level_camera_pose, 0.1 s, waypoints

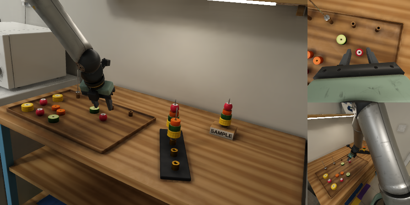R -160 385 926, 14 87 48, 96 0 -27, 47. Base. Camera 454, 3 36 93, 100 -8 0
R460596481514587548596500473047 B500500500

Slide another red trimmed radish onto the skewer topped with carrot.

R460597482514587548596500473047
